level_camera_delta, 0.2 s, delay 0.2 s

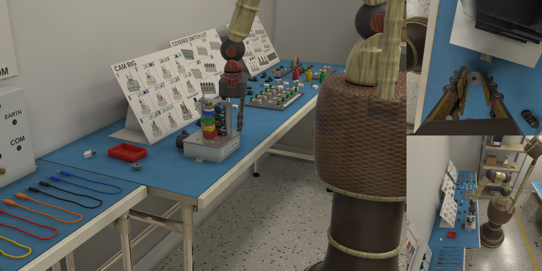R 92 575 1576, 1 100 -1, -98 1 18, 26. Base. Camera 615, -1 35 93, 100 2 0

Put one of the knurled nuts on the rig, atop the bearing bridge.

R500415500500500500491 B500500500
